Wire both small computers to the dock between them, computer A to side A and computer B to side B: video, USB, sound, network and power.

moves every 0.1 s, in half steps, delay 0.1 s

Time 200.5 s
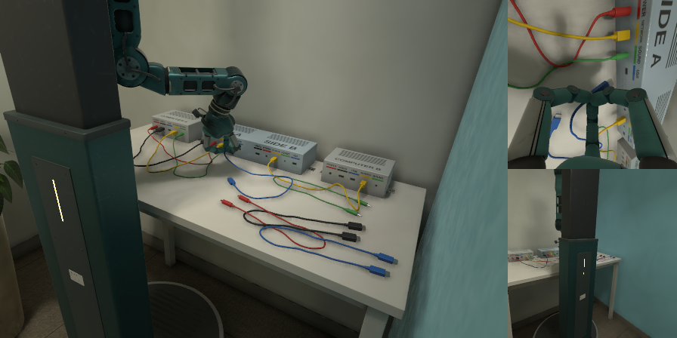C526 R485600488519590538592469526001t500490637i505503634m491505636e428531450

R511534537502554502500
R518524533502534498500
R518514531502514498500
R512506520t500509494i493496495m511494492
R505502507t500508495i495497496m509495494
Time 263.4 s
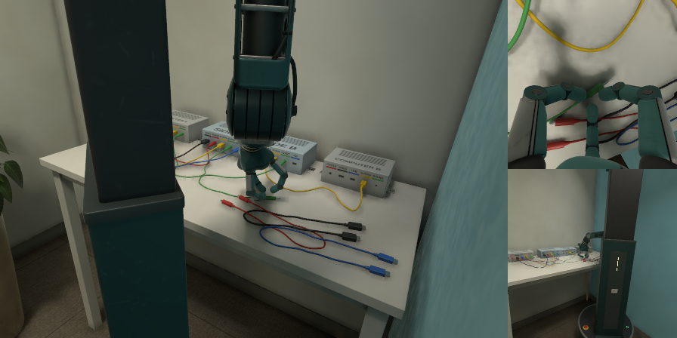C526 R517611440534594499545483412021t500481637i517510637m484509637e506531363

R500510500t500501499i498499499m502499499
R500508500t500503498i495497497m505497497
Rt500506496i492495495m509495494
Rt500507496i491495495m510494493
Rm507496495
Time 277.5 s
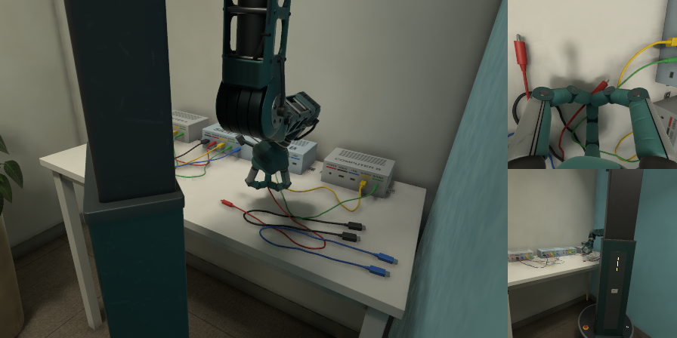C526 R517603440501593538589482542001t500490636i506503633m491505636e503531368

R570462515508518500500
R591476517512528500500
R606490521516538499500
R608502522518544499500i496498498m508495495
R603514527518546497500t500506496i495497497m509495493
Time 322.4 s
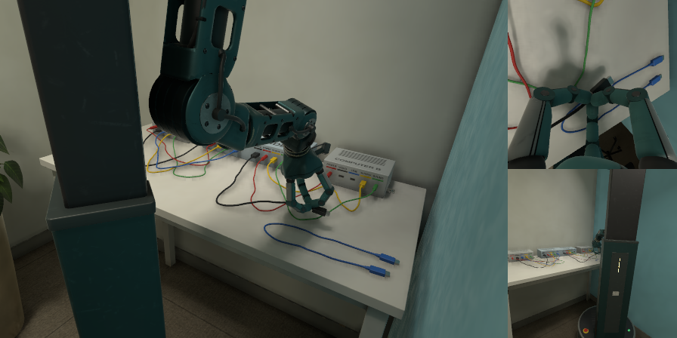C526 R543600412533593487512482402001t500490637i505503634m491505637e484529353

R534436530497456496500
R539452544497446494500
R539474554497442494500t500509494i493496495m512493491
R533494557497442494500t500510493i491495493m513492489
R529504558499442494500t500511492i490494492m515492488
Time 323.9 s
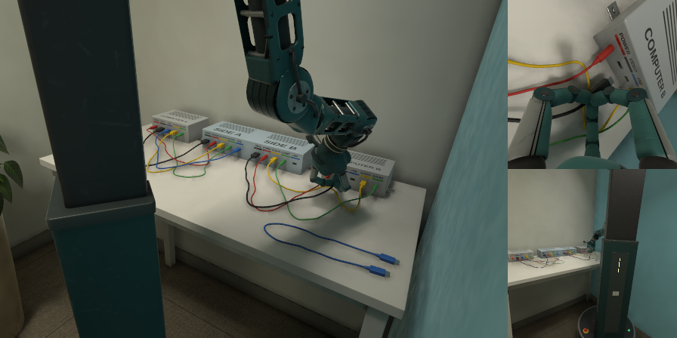C526 R565605449531587539595471488001t500490637i505503634m491505637e515529383

R507504517t500510493i492495494m513492489
Rt500508494i494496495m511494491
hold
hold
R503500504504498499500
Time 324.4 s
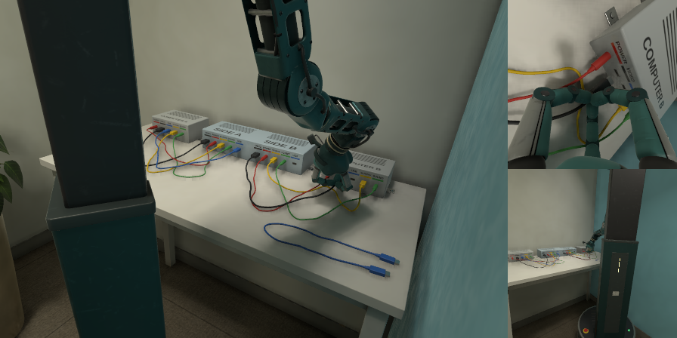C526 R567606452531587540595471490001t500490637i505503634m491505637e519527388

R506498509506494499500
R507498513506494499500
R507500513502496500500
R506500509
R503500507500498500500
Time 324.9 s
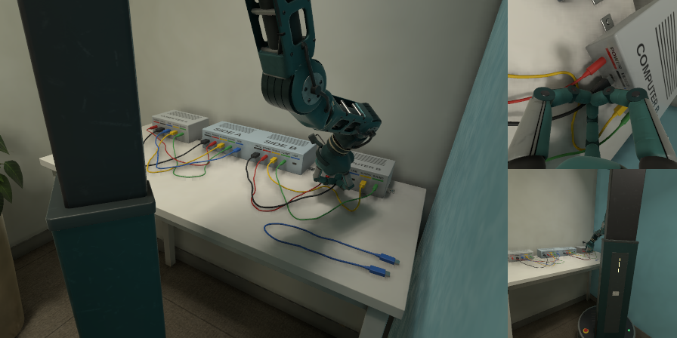C526 R568606454530585543595471492001t500490637i505503634m491505637e521526389

R503500507
R506498511
R506498511t500509493i492495494m513493490
Rt500510493i491495493m514492489
Rt500511492i490494492m515491487
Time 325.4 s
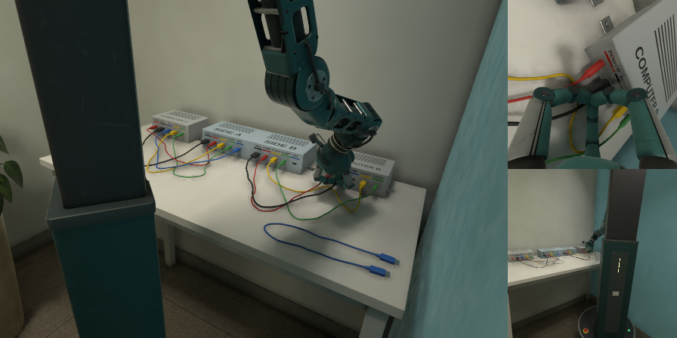C526 R568606455529585543596471493001t500490637i505503634m491505637e522525390

hold
Rt500513490i488493490m517490485
R510496512t500516488i484491486m521488481
R514496518t500516487i484491485m521488480
R516496521
R517496525
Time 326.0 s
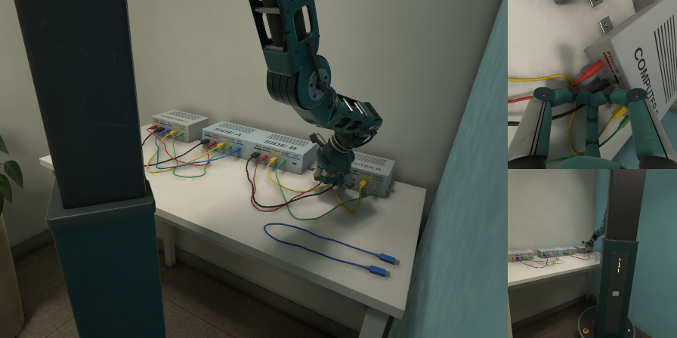C526 R569606456529586543596472493000t500490637i505503634m491505637e523525391

R522494528i484491485
R524492532m522488479
hold
R516496521t500517487
R510496512
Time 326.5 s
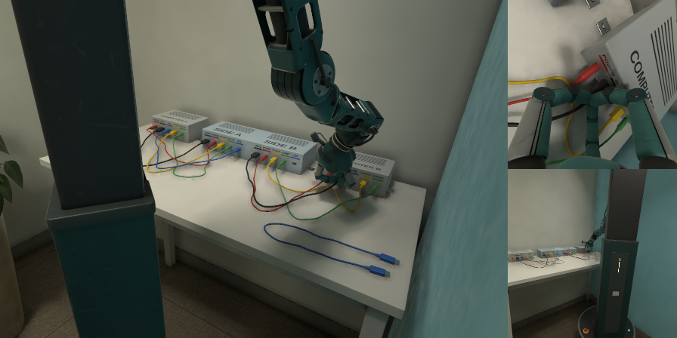C526 R569606457528586543596472493000t500490637i504502633m491505637e525523393

R502498502
R499500496
R497500493
R496500491
Rt500516488i485491487m520488481
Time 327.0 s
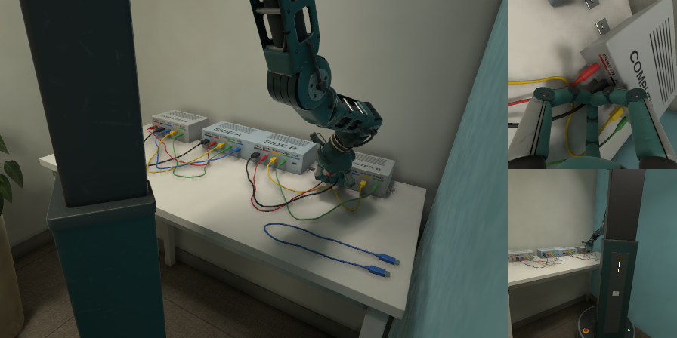C526 R569606457530585544595471493000t500490637i505503634m491505638e523525391

Rt500517486i483490484m522487478
hold
R500500498500500500500t500518485
hold
R500498498
hold
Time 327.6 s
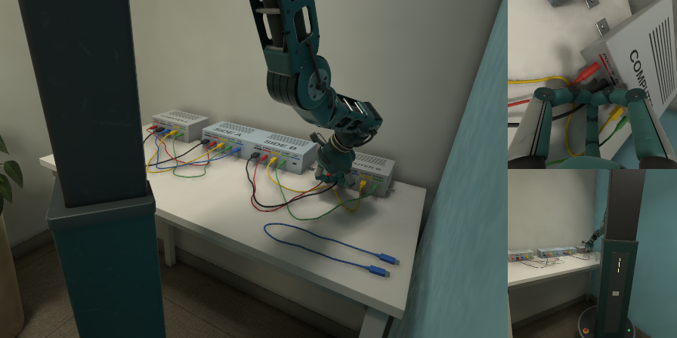C526 R569605457530585544595471493000t500490638i505503634m491505638e523525391

R500500500
hold
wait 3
Rt500515487i486492486m520489480
Rt500506493i496498495m509495490
Rt500495498i507504501m497502497
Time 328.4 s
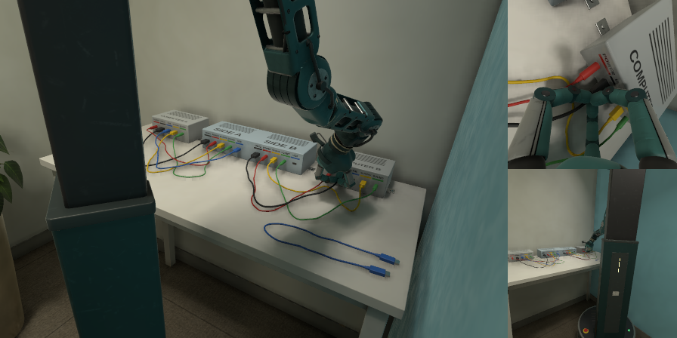C526 R569605457530585544595471493000t500490638i505503634m491505638e523525391

Rt500492499i510506502m494504498
Rt500492500m493504500
Rt500493501i507504502
Ri503502501m498501501
hold
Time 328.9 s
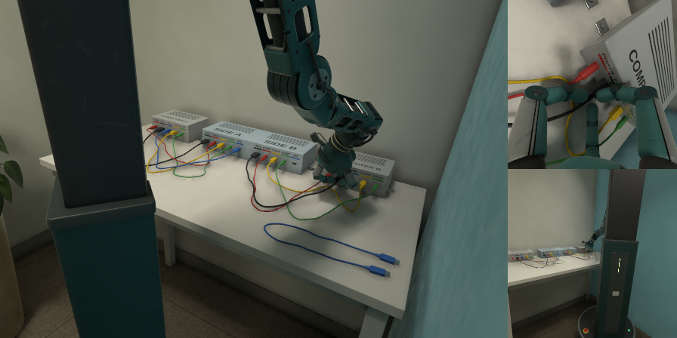C526 R570605457530585544595471492018t500482636i514508636m485509636e523525391

R497498494
R491494485t500498501i502501501m499500500
R487484474498502502500t500498501
R484468468
R490458459500504500500t500501500
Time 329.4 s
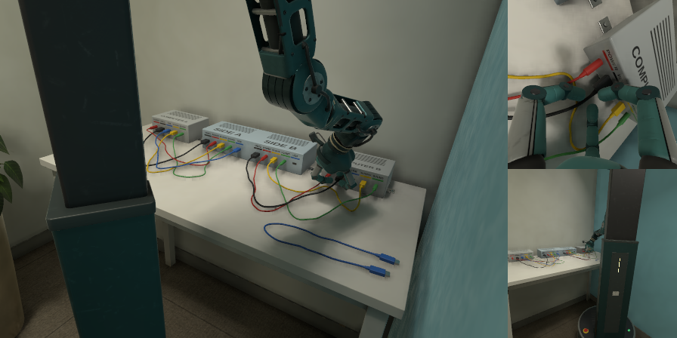C526 R568604454529585544595471492022t500479637i516509637m484509637e520526388

R500462445500508500500t500502500
R510474425496526503500
R515484408495550505500
R516492399493568507500
R515496406493574507500
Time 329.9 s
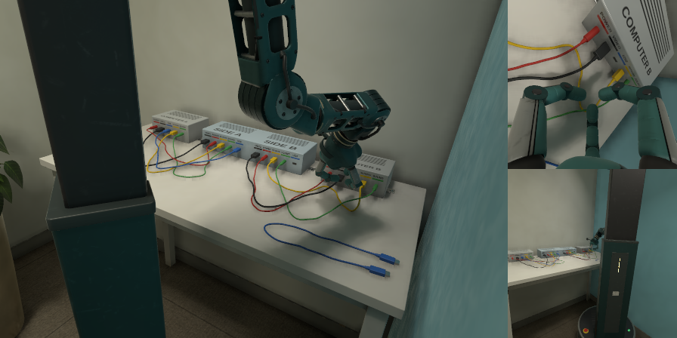C526 R568596437535587536593473475021t500481637i516510637m484509637e510530377

R514498412496574509500
R515500418498574509500
R515500418498574511500
R515500418498574511500
R516502413500572510500
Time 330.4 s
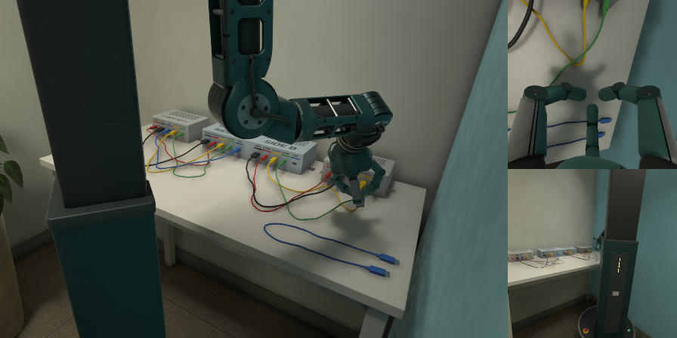C526 R572595413541591507560478423021t500481637i516510637m484509637e499531370

R517508409502572510500
R517516409503566507500
R515524416501556506500
R512528433501538504500
R510528455500520502500
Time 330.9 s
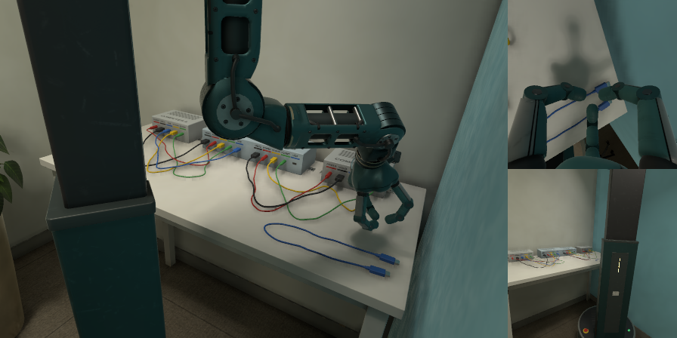C526 R576598390531594487508483402021t500481637i516510637m484509637e495531369

R506520477
R500508490
R500502498
hold
hold
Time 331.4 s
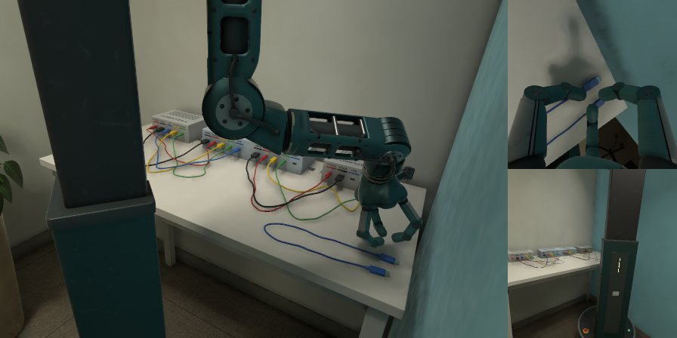C526 R577603384528595484499484401021t500481637i516510637m484509637e496531369

R500512500
R502534500500502500500
R502546500
R502544502
R500534502
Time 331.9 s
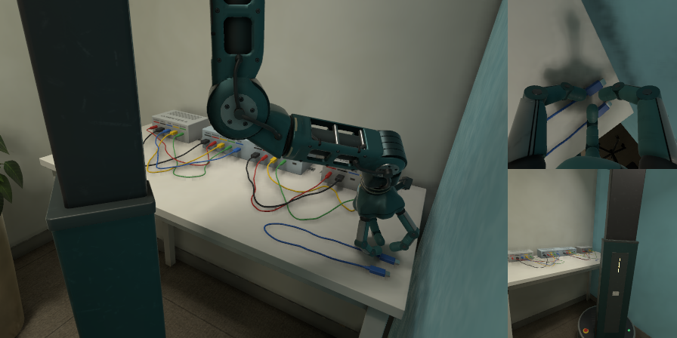C526 R577609383528595484498483401021t500481637i516510637m484509637e498531370

R500522500t500501500i499499500m501500500
R500512500i499499499
R500508500t500503498i496497497m504498497
Rt500503500i497498500m503499500
Rt500502499i497499499m503498499
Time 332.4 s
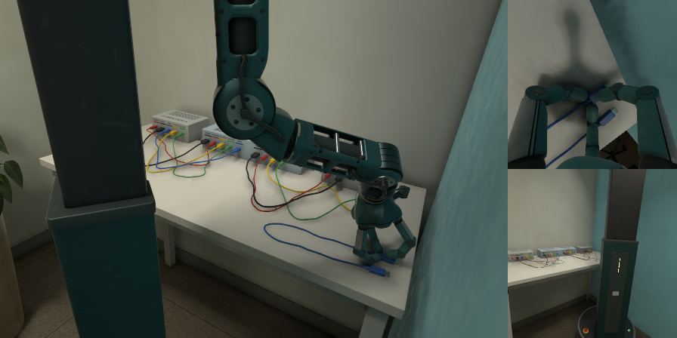C526 R577614384529594484499484401017t500483636i514508635m486508635e500531370

Rt500504497i494496496m506496496
Rt500505496i492496495m508495494
Rt500506496i491495494m509495493
Rt500502499i498499499m503498498
R500496500t500504499i498499501m504498499
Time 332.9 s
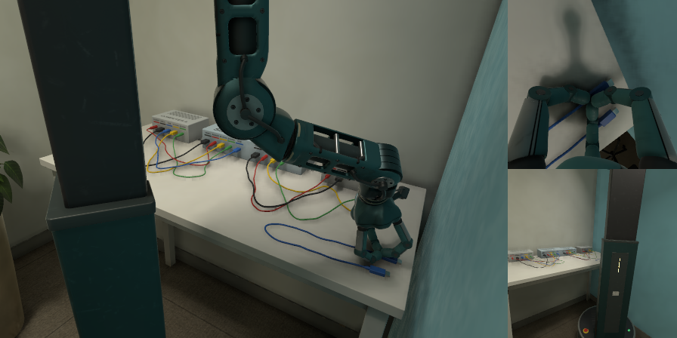C526 R577614384528595484499484401004t500487634i506504630m491505632e500531370

R500492500
R500486500t500503499i499500501m503498499
R500476500t500505498i498499500m505497498
R500460500i497498499m506497497
R500456500t500506497
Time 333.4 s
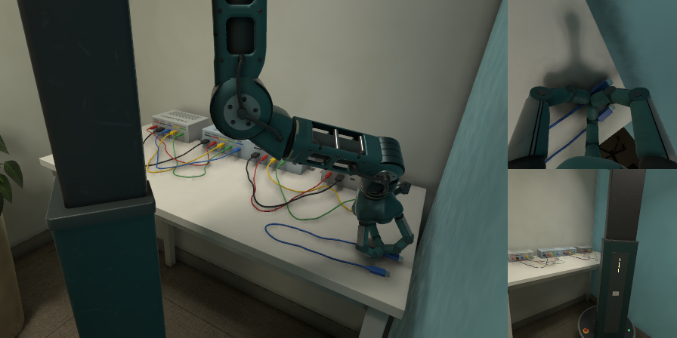C526 R577610384528595484499484401003t500488635i506504633m491505634e499531370

R498462500i496498498m507496496
R500476500t500505498i498499499m505497497
Rt500505497i497498498m507496495
Rt500506497i496498498m508495495
hold
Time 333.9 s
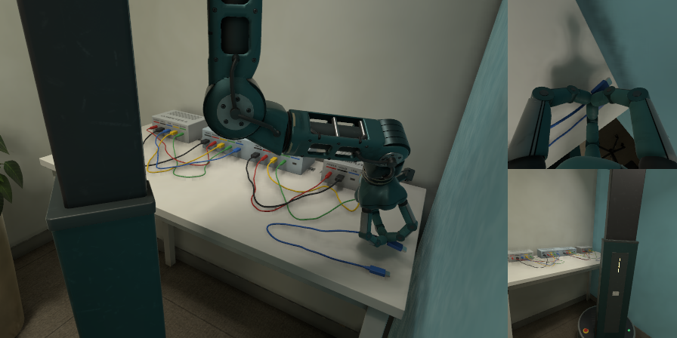C526 R577603384528595484499484401001t500490636i506503633m491505636e496531369

R500500500i495497497
R498484513t500506496m509495494
R494462534498496500500
R490448565498484498500
R485448594495468497500
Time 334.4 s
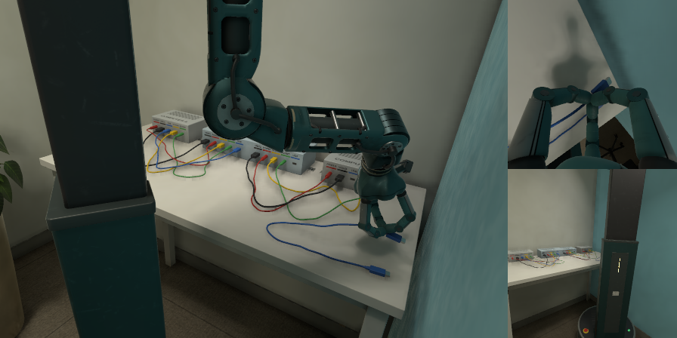C526 R577599388529594484501483401001t500490636i506503634m491505636e496531369

R475456615495456495500
R466466620495448495500t500508495i494496495m510494492
R453474619495444495500t500509494i493496494m511494491
R442476615495440493500i491495493m512493490
R431482611497436493500
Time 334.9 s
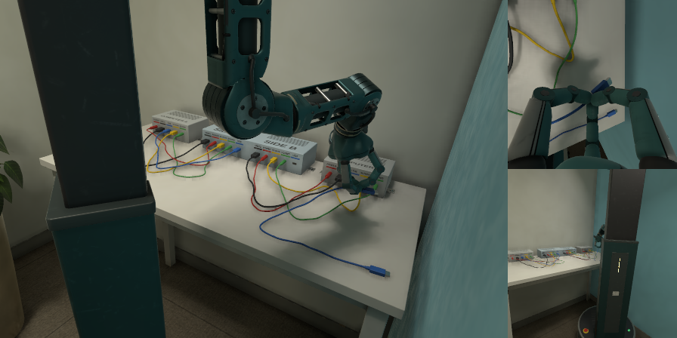C526 R569589418538592493540476411001t500490636i505503634m491505636e498531370

R422488604497434493500
R415498600499434492500t500509493m513493490
R410506594500434492500
R407518587500436492500
R404528583500438492500
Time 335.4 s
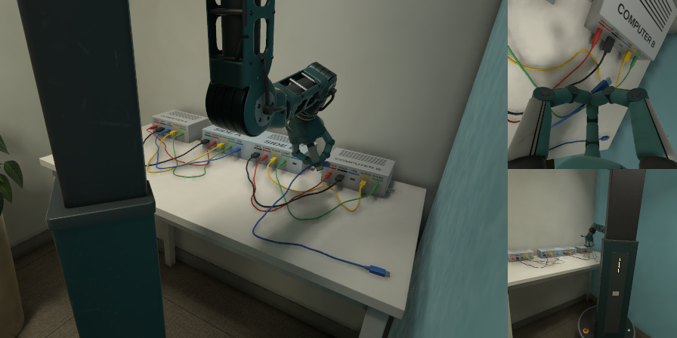C526 R548587444544589514579469447001t500490636i505503634m491505637e499531372

R411548580503442493500
R425566577503446493500
R456570569503456495500
R493562558504468497500
R517544548502482500500
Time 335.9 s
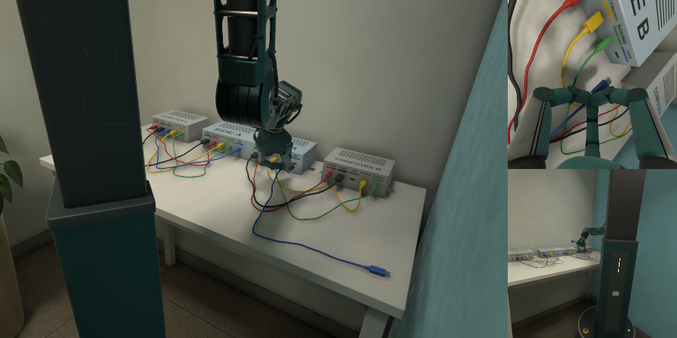C526 R530601464539585534592463487001t500490636i505503634m491505637e501531380

R521526537502492500500
R515510524
Rt500508495i493496495m511494492
Rt500507495i495497496m509495493
R500500498
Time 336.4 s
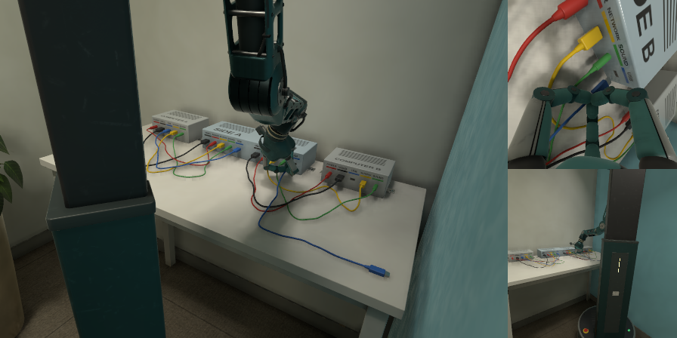C526 R534606471538585537592463491001t500490637i505503634m491505637e506529390

Rt500507495
R503502504500498498500
R506500509501496494500
R507500513502496491500
R507498515503496493500
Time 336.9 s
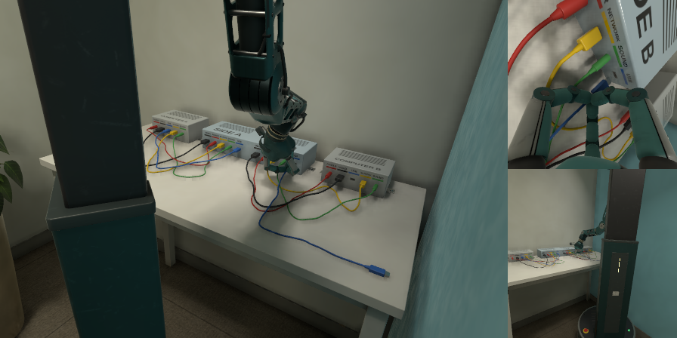C526 R534606472539584538592460493001t500490637i505503634m491505637e506528390

R505498513
R506500509
R506500509
R508500511
R506498511i494496496m510494493
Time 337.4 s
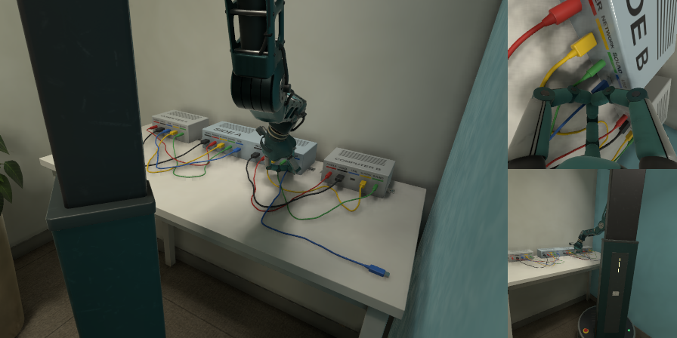C526 R536606474540583539591459494001t500490637i505503634m491505637e506528393

R506498511t500508494i493496494m511493491
Rt500509493i492495493m512493490
Rt500510493i491495493m513493490
hold
R507496513t500514489i486492487m518489483
R510496519t500516488i484491485m520488481
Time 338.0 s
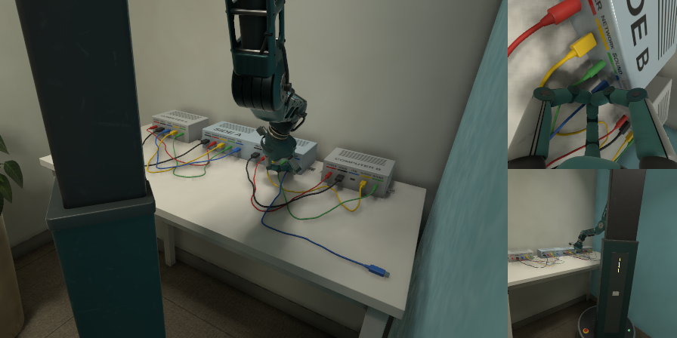C526 R536606474540583539591459494001t500490636i505503634m491505637e507527394

R513494524t500516487m521488480
R517494527
R518492529
R521492535
R521490537
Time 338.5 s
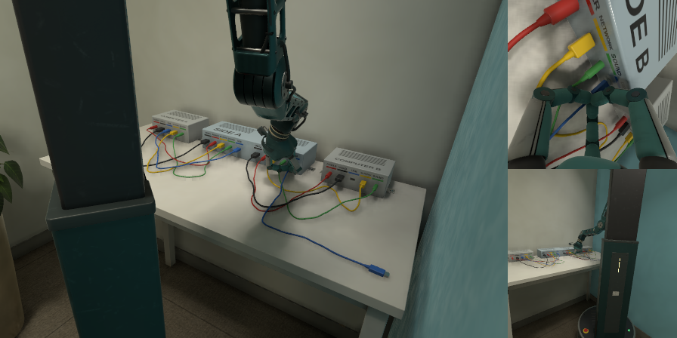C526 R536606475539584538591459495001t500490636i505503634m491505637e508527396

hold
R515492526506502497500
R504498509i484491485
R498498502
R495500497
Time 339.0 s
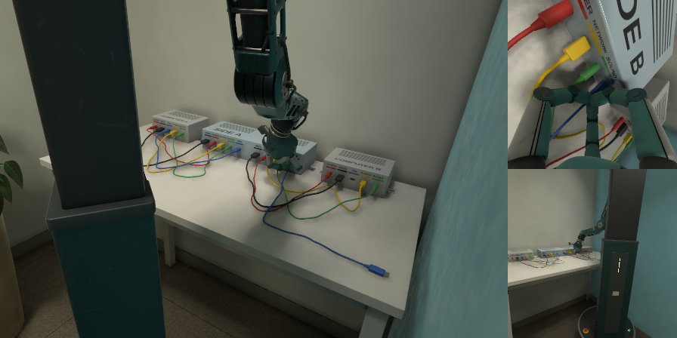C526 R537606476540583539591459494000t500490636i505503634m491505637e508527396

R495500495
R497500494
hold
hold
Rt500516487
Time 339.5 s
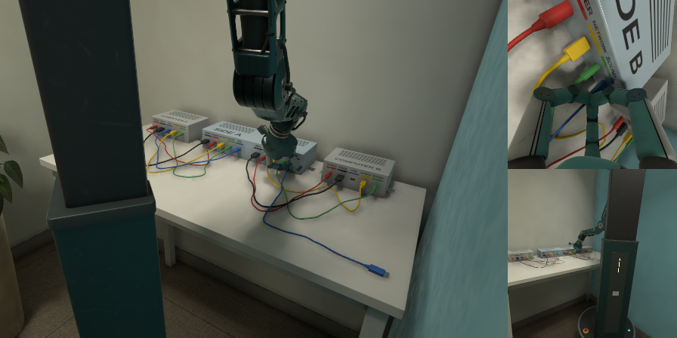C526 R537606476541582540591458493000t500490637i505503634m491505637e507527394

Rt500510491i490494490m514492486
Rt500500497i502501499m502499495
Rt500493500i510505502m494503499
Rt500492500i510506503m493504500
Rt500492502
Rt500494501
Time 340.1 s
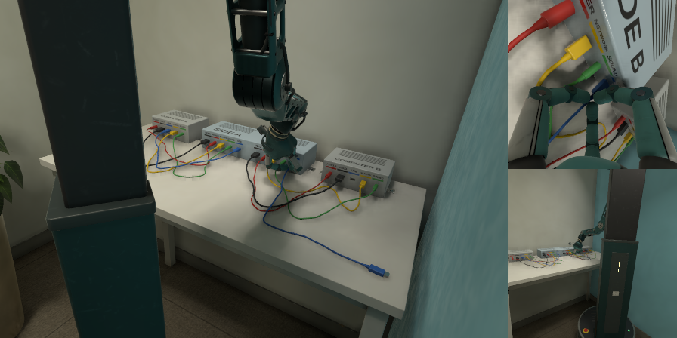C526 R536606476541582540591458493012t500486636i512507635m488507636e507527394

Rm499500500
R498500498t500497501
R495496493
R491488485t500497501i501501500m499501500
R487474476
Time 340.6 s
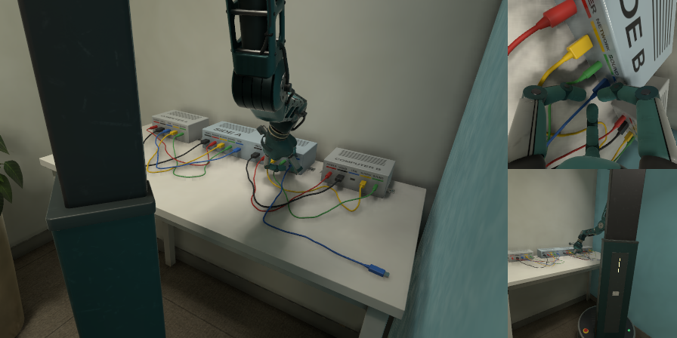C526 R536605475541582540591459493020t500481636i515509637m485509636e507528393

R488462468t500499500
R501460453500504500500t500502500
R518468435498512502500
R535480408497530505500
R544488388498548509500
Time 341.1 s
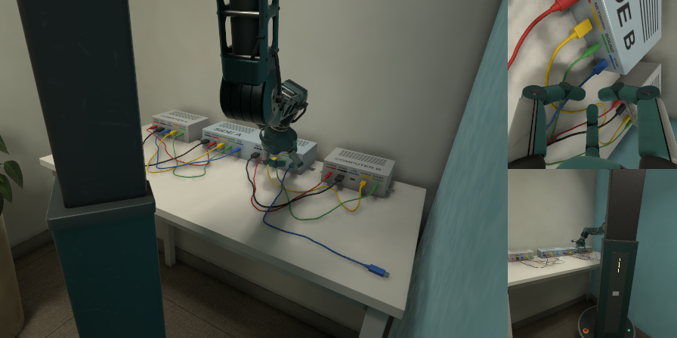C526 R535597465541583538591459490022t500480637i516509637m484509636e503530381

R546494377498562511500
R548498377498568511500
R548500379498572513500
R549500381500576512500
R547500383502578512500
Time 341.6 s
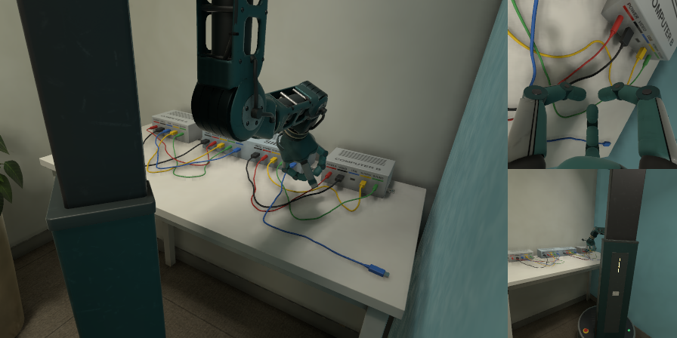C526 R547596433546588513577468445021t500481637i516509637m484510636e494531365

R547500381504578511500
R548500379506576511500
R550500377508574509500
R552504376507570507500
R550510379507564505500
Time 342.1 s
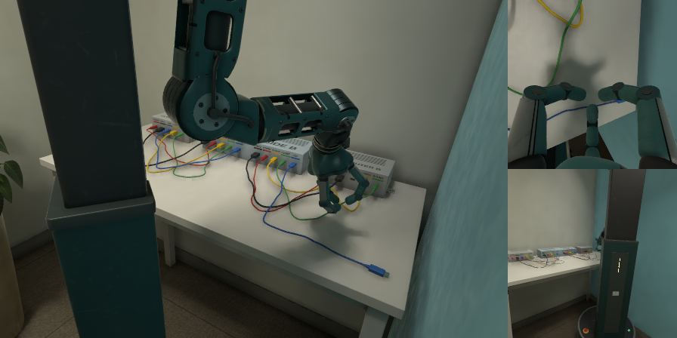C526 R559596402536593490529478407021t500481637i516509637m484510636e484530363

R545522394507552503500
R537528414504538501500
R525530440500520502500
R515526463
R507516482
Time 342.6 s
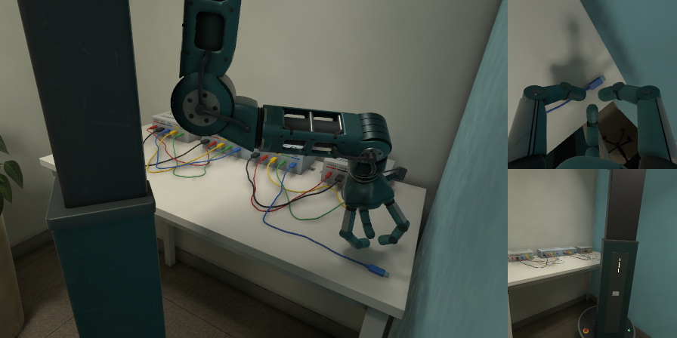C526 R568601377526595482489485402021t500481637i516509637m484510636e486531370

R503506495500500498500
hold
hold
R500520500
R498540500498500500500
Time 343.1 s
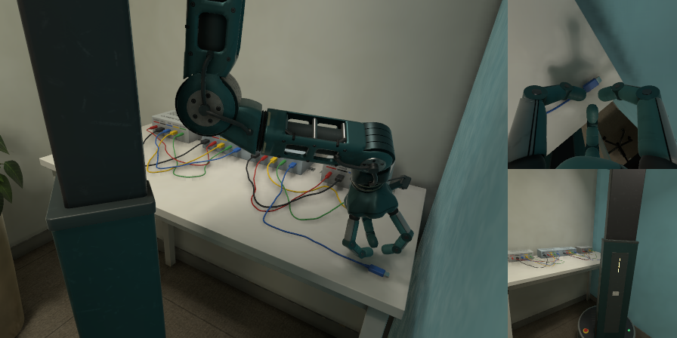C526 R569603375526595482489484402021t500481637i516509637m484510636e487531370

R498548500
R498540500
R500528500
R500518500t500503500i497499500m502499500
R500510500t500501499i498499499m501499499
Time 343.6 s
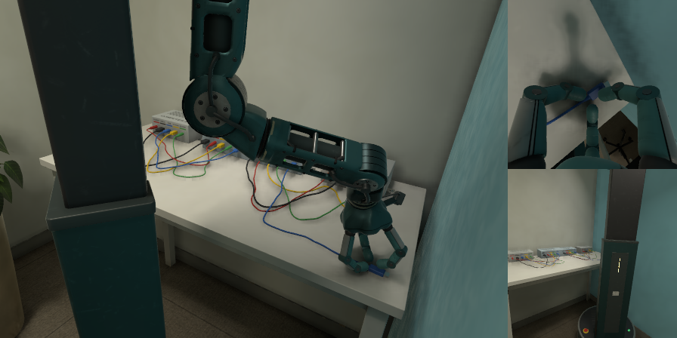C526 R568613375526595481489483402021t500481637i516509637m484510636e490531370

R500506500t500504498i495497497m505497497
Rt500501500i499500500m501499500
R498504502500500500500t500503498i496498498m504498498
R498502502t500504498i494497497m506497497
Rt500507496i491495495m509495494
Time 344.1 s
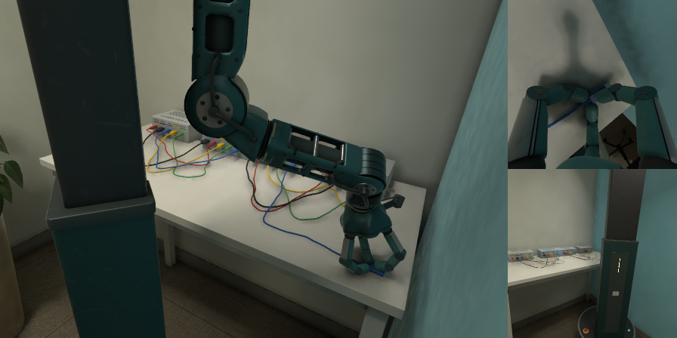C526 R569614375527594481489483402014t500484636i513507635m487508635e490531370

Rt500506496i492495495m509495493
Rt500502499i499499500m502499499
Rt500504499i498499501m504498499
R500498498m505497498
R500496498t500505498i497498500
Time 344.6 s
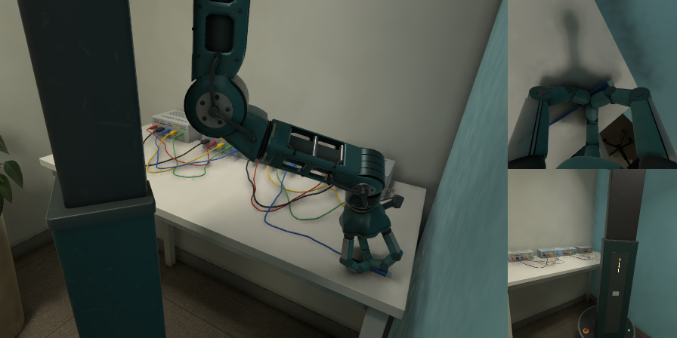C526 R568614375527595481489483402003t500488635i506504631m491505633e490531370

R500490500t500506497i496498499m506496497
R500484500t500507496i496497498m507496496
R500468500i495497497m508495495
R500456500t500507496
R500456500
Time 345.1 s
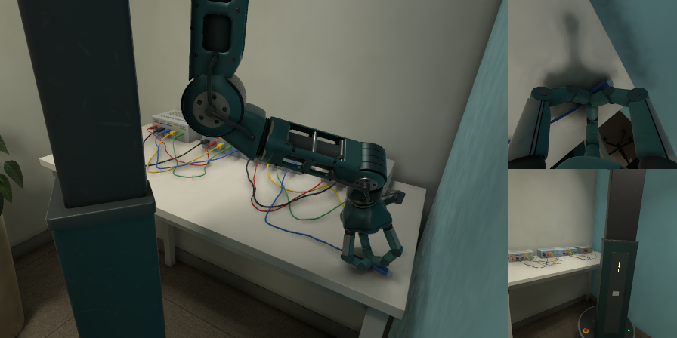C526 R568611375527595481489483402002t500489636i505503633m491505635e489531370

R500468500
R500482500
hold
hold
hold
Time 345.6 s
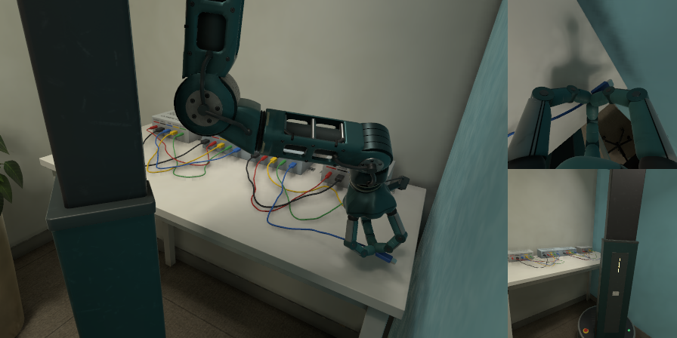C526 R568603375526595481489483402001t500489636i505503633m491505635e487531370

R500480522500494500500
R501462551500484498500
R499462582498462498500
R499476602498440498500t500508495i494496496m510494494
R500488608497428496500t500509494i493496495m511494493
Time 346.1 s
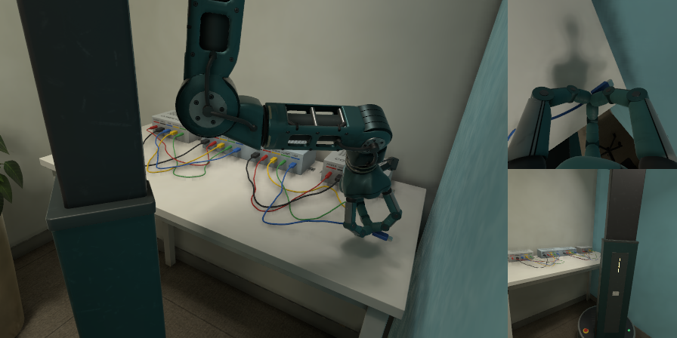C526 R568597387530594485507482402001t500489636i505503633m491505635e487531368

R499498602497424496500t500510493i492495494m512493492
R500502596499424496500m512493491
R501502591501424496500
R501502589501424496500
R501502589501424496500
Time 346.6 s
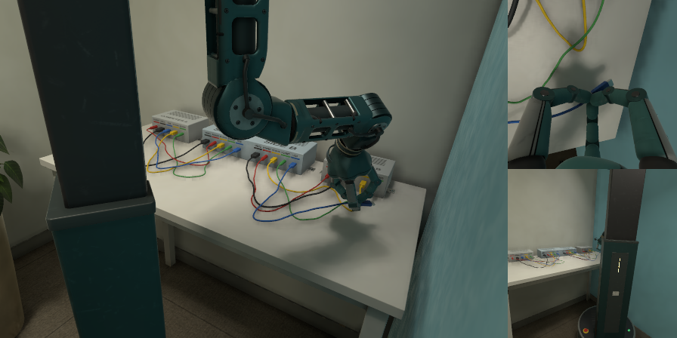C526 R569597413538592507566479428001t500489637i505503634m491505636e497531369

R501504593501424496500
R506510595501424496500
R511524592502428498500
R516534583504438497500
R519536566504454497500
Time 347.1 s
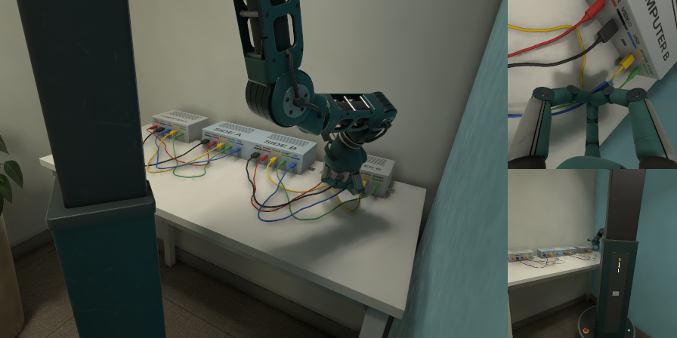C526 R570600437529591530595476483001t500489637i505503634m491505636e514529380

R519532547502470500500
R518520531500486500500
R513508524
R507502513500500500500
hold
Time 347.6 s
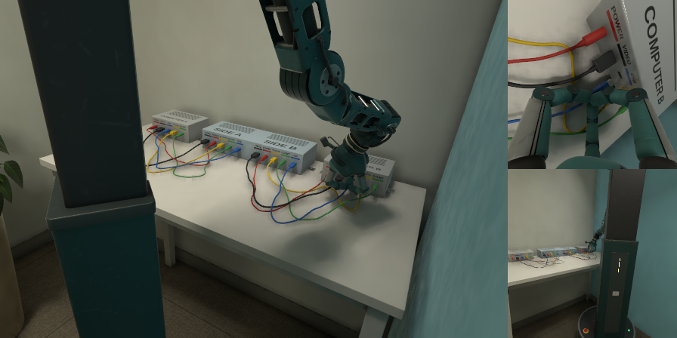C526 R574606448524590536597475500001t500489637i505503634m491505636e528523392

hold
R503498506499500496500
R505498513499500494500
R507498515499500494500
R507498513497500496500
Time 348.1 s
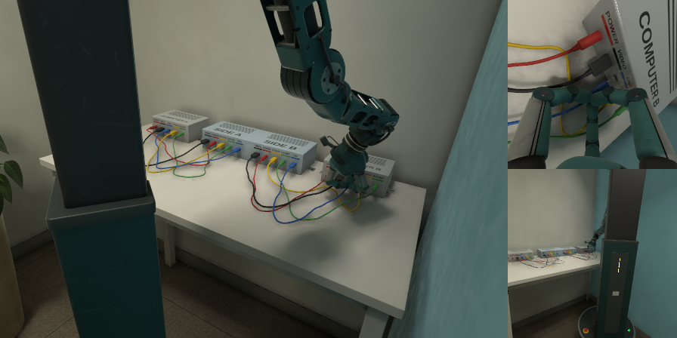C526 R575606450526590536596472501001t500489637i505503634m491505636e529522393

R504500509
R503500507
R506500509
R506498511
R506498511
